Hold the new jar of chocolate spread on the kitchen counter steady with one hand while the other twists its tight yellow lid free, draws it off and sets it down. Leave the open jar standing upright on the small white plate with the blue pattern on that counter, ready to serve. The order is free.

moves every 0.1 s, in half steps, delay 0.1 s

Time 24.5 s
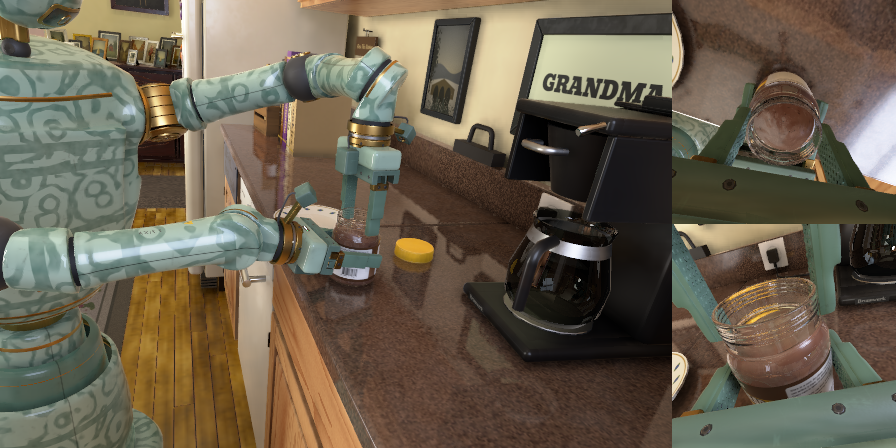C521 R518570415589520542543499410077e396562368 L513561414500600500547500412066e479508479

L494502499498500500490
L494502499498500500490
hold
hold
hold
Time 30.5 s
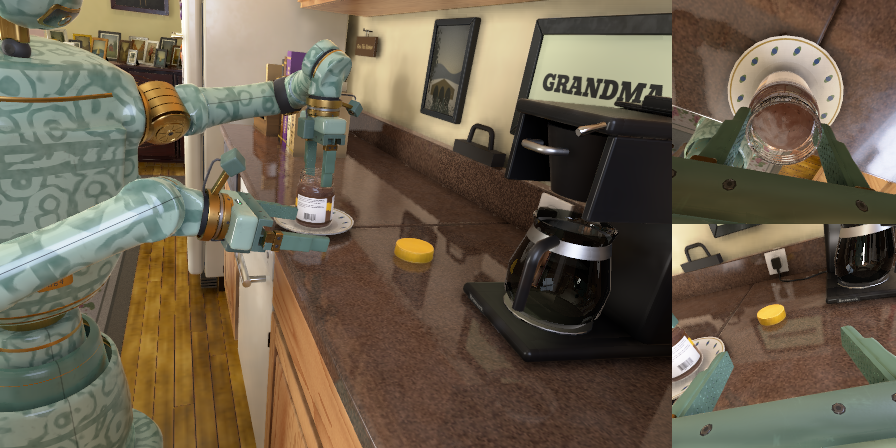C521 R494558404589521541542500409110e381569347 L494559467500600501547501412066e467523531

L494500499500500500540
L496500499500500500510
hold
hold
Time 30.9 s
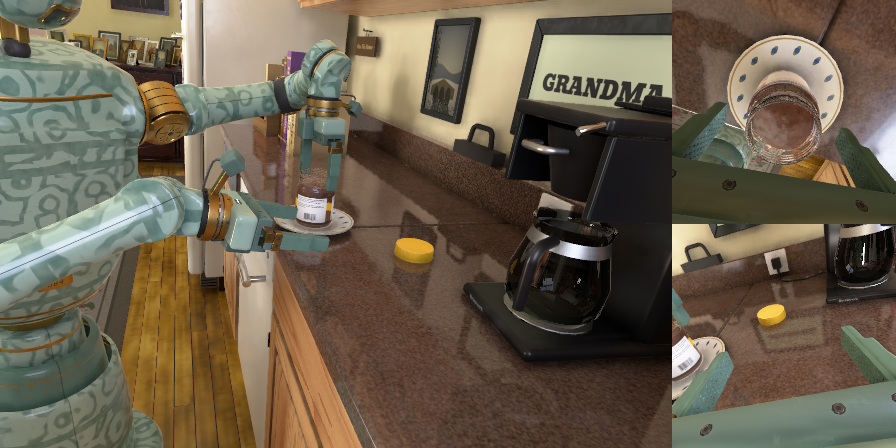C521 R494558404589521541542500409110e381569347 L494559467500600501547501412110e467522531

L494498501
hold
L494496499
L493492495
L495480495
L496466497498500500500
L496452499497500494500
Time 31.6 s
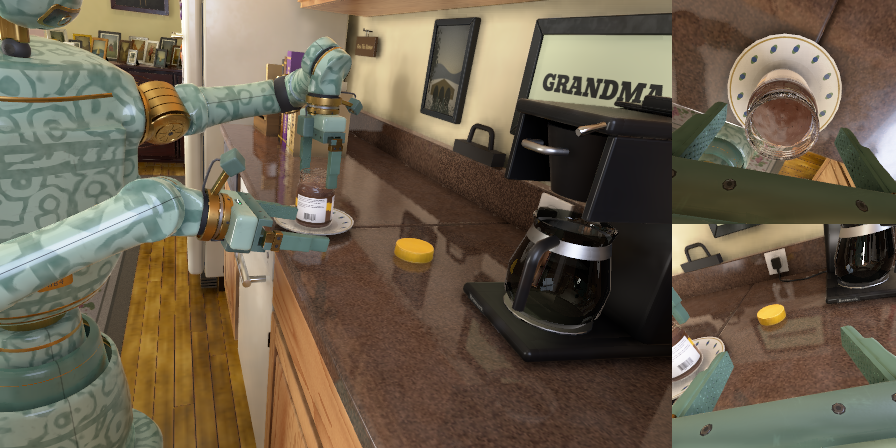C521 R494558404589521541542500409110e381569347 L494557467500600501547501412110e467521530

L496440501496500484500
L498436498493500479500
L498440498493500479500
L498448498495500480500
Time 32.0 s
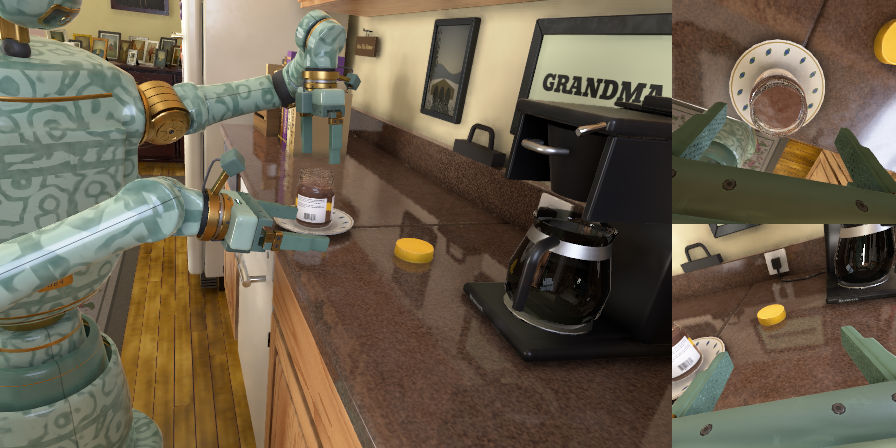C521 R494558404589521541542500409110e381569347 L495545466510599497546493412110e466518530

L498458498496500484500
L498468498496500488500
L498478500497502492500
L496486501
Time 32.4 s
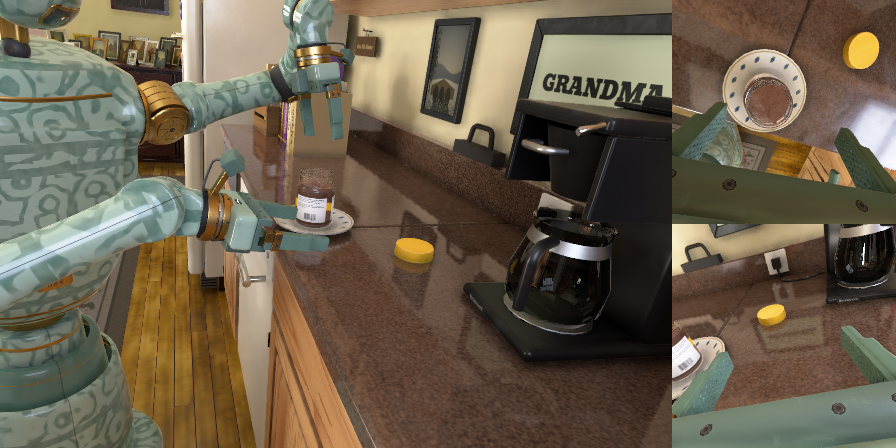C521 R494558404589521541542500409110e381569347 L496536466522597494545484412110e465515530

L494494499500500498500
L494498499
hold
hold
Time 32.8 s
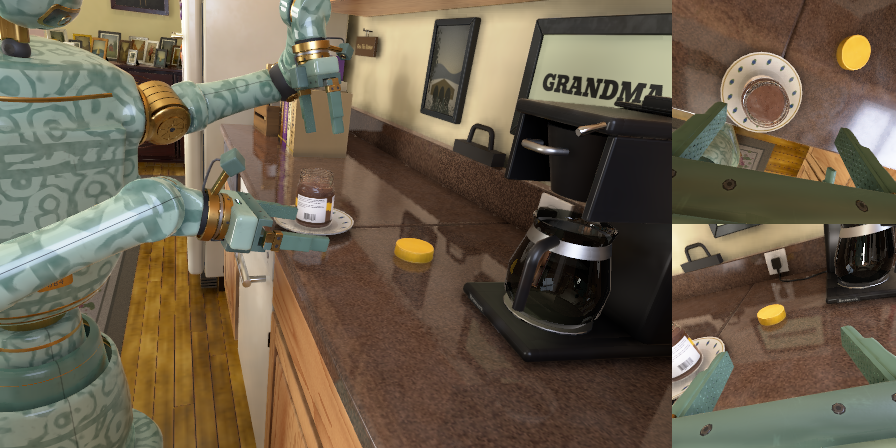C521 R494558404589521541542500409110e381569347 L496534466524597493544483412110e465514530

hold
hold
hold
hold
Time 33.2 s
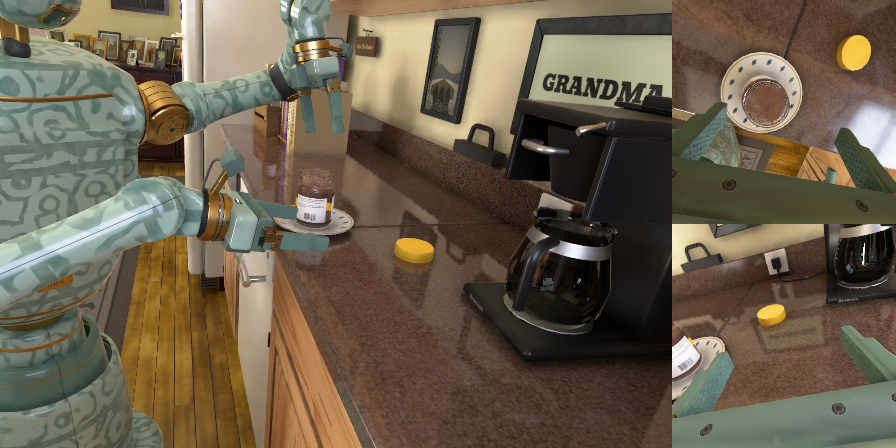C521 R494558404589521541542500409110e381569347 L496534466524597493544483412110e465514530

hold
hold
hold
hold
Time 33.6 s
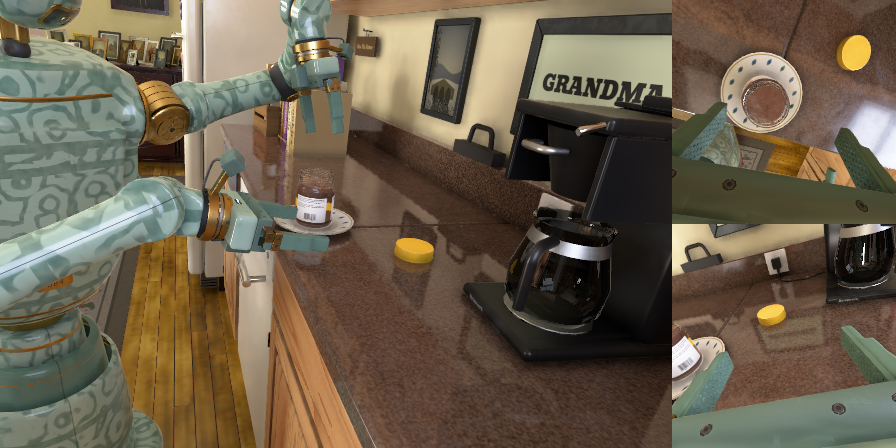C521 R494558404589521541542500409110e381569347 L496534466523597493544483412110e465514530

done
